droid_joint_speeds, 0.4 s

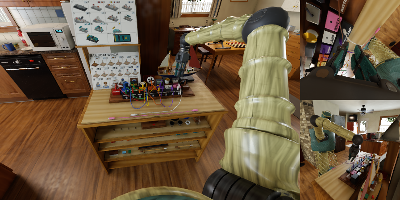R joints 137 47 10 67 -28 -89 -90, 730 -630 193, -27 32 -91, -93 17 33, 19. Torso joints 621. Base. Head -29 39. Camera 125 -44 620, 67 -38 -64, -49 -87 0

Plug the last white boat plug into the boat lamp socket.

[0.02, -0.10, -0.11, 0.10, 0.27, -0.06, 0.66, 0.80, 0.000, 0.000, 0.000, 0.000, 0.00, 0.00]
